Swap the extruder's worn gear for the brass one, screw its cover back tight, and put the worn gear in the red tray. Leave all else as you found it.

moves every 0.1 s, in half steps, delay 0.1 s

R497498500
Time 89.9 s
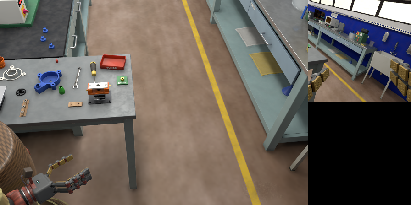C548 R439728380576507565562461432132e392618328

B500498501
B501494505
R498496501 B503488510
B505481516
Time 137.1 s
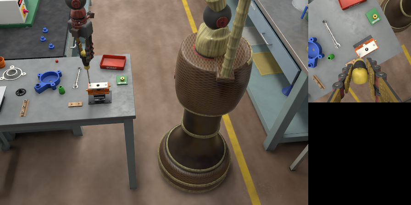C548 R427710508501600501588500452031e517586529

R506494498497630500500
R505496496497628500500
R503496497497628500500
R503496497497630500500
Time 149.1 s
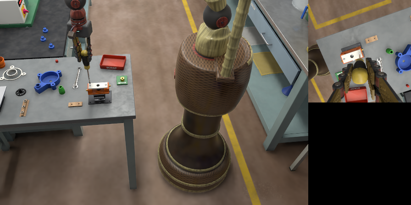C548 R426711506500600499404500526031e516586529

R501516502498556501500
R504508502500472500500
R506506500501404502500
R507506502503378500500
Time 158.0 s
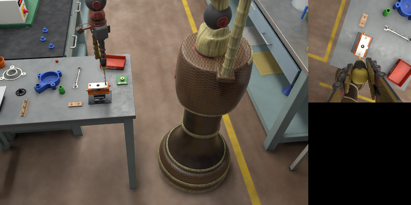C548 R445713509499600499449500586031e529580531

hold
R504506502501462502500
R506508500501422502500
R507508499501390502500
R507508499501380502500
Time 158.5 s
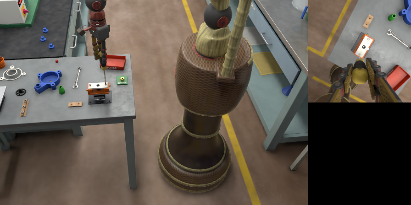C548 R445713509499600499430500571031e529580531

R508508501503374500500
R507508502503372500500
R508508504503372500500
R508508506501372502500
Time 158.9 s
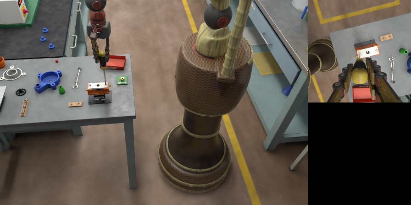C548 R446713509500600499400500496031e529580531

R508506506501372502500
R508506506503372500500
R505506506503372500500
R505506506503372500500
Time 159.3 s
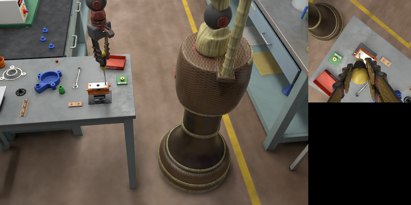C548 R447713509501600499439500421031e529580532

R504506507503372500500
R504506507504372502500
R502506509504372502500
R501506507504372502500
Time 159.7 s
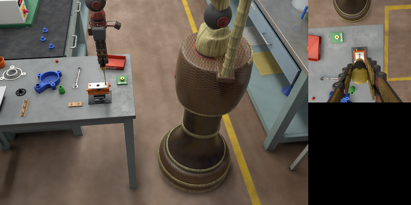C548 R447713510502600500522500402031e529581531

R500506506503374500500
R500506506504374502500
R500506506503372503500
R498506504503372503500
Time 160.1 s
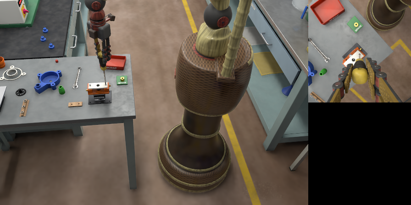C548 R446713511502600501589499454031e528581531

R498506501504372502500
R497506500504372502500
R498506501503372503500
R500506500501376502500
